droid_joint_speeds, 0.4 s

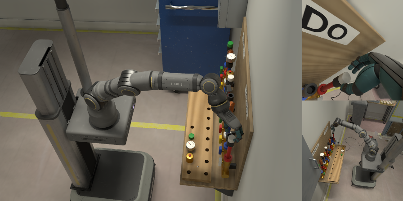R joints 26 42 26 43 -44 66 43, 633 -198 322, 5 -4 -100, 68 -73 6, 36, tips 13 14 104, 20 63 105, 5 63 105. Torso joints 452. Base. Camera 516 -925 1348, -15 64 -76, 99 15 -7

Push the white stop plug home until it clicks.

[0.07, -0.27, 0.00, 0.48, 0.03, -0.15, 0.17, 0.50, 0.000, 0.003, 0.002, 0.000, 0.000, 0.000, 0.000, 0.000, 0.000, 0.000, 0.000, 0.000, 0.000]
